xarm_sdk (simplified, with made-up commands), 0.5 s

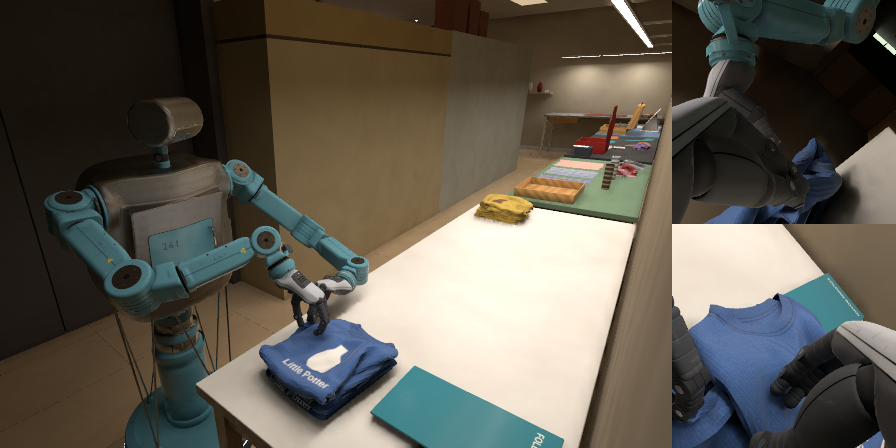R 607 37 884, 0 0 -100, 98 18 0, 34, tips 15 23 124, 21 71 126, 4 71 126. L 558 97 851, 11 -76 -64, -9 63 -77, 0, tips 13 -44 125, 22 -47 124, 6 -53 126. Base. Camera 1148 -517 1413, -60 73 -34, 77 63 -1
right.set_servo_cartesian([606.7, 37.3, 884.3, -179.9, 0.1, 100.3])
right.set_gripper_position(298)
right.move_thumb(14.9, 22.5, 124.5)
right.move_index(21.1, 71.3, 125.9)
right.move_middle(4.2, 71.1, 125.8)
left.set_servo_cartesian([557.9, 96.6, 851.0, -129.7, 0.1, -171.9])
left.set_gripper_position(0)
left.move_thumb(13.3, -43.7, 125.2)
left.move_index(21.7, -46.5, 124.4)
left.move_middle(6.3, -52.8, 126.1)
base.move(0.0, 0.0, 0.0)

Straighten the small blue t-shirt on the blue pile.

right.set_servo_cartesian([607.6, 38.0, 863.4, -180.0, 0.1, 99.6])
right.set_gripper_position(296)
right.move_thumb(15.0, 22.3, 124.5)
right.move_middle(4.3, 71.2, 125.7)
left.set_servo_cartesian([557.8, 96.7, 851.2, -129.7, 0.1, -171.9])
left.move_thumb(19.8, -80.2, 107.1)
left.move_index(18.4, -25.6, 113.7)
left.move_middle(5.2, -40.0, 119.5)
base.move(0.0, 0.1, 0.0)
